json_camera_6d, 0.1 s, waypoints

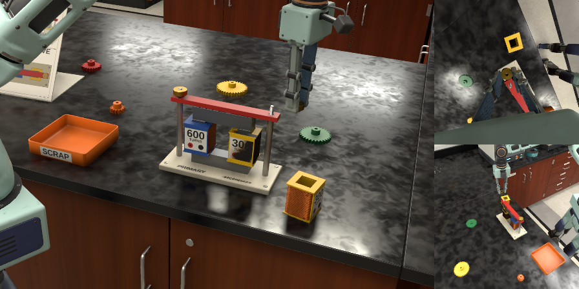R 154 -89 1078, -5 87 48, -58 37 -72, 27. Base. Camera 649, 5 -87 -48
{"arm": {"position": [0.154, -0.089, 1.078], "rotation": [0.810, 0.316, -0.493, -0.584, 0.369, -0.723], "gripper": 0.027}, "base": [0.000, 0.000, 0.000]}

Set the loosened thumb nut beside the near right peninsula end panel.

{"arm": {"position": [0.198, -0.036, 1.063], "rotation": [0.327, 0.467, -0.822, -0.944, 0.127, -0.304], "gripper": 0.000}, "base": [0.000, 0.000, 0.000]}
